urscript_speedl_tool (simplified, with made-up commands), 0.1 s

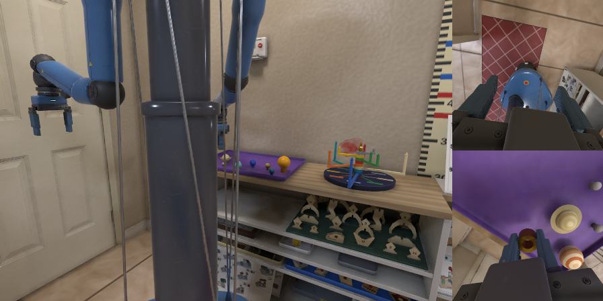R -32 260 1304, 0 100 -1, 33 -1 -94, 28. L -624 114 896, -3 100 2, 52 0 85, 94. Base. Camera 339, 0 21 98, 100 1 0

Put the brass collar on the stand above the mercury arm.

right: speedl(in_tool([0.022, 0.023, -0.001, 0.00, 0.00, 0.00]), a=5)
right: rq_move(255)
left: speedl(in_tool([0.000, 0.000, 0.000, 0.00, 0.00, 0.00]), a=5)
left: rq_move(0)
set_base([0.000, 0.000, 0.00])
